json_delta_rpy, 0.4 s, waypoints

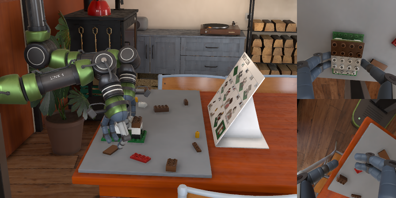R 428 -160 118, -1 0 -100, -58 82 0, 34, tips 0 -26 130, 12 25 131, -12 25 130. L 425 129 74, 1 3 -100, -3 -100 -3, 64, tips 0 40 139, 12 -41 141, -12 -41 141. Base. Camera 605 -1157 610, -8 94 -33, 100 8 0

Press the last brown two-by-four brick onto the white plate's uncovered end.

{"right": {"position": {"x": -0.6, "y": 0.4, "z": 0.5}, "rotation": {"roll": 0.0, "pitch": -0.1, "yaw": 0.0}, "thumb": {"thumb_x": 0.0, "thumb_y": -0.2, "thumb_z": 0.1}, "index": {"index_x": 0.0, "index_y": 0.2, "index_z": 0.1}, "middle": {"middle_x": 0.0, "middle_y": -0.5, "middle_z": -0.5}}, "left": {"position": {"x": 2.3, "y": 6.2, "z": 26.5}, "rotation": {"roll": -0.6, "pitch": 0.9, "yaw": -0.1}, "grip": 0.56, "thumb": {"thumb_x": 0.0, "thumb_y": 4.6, "thumb_z": 6.5}, "index": {"index_x": 0.0, "index_y": -2.5, "index_z": 5.0}, "middle": {"middle_x": 0.0, "middle_y": -3.5, "middle_z": 5.9}}, "base": {"forward": -0.2, "left": 0.5, "turn_left": 0.0}}
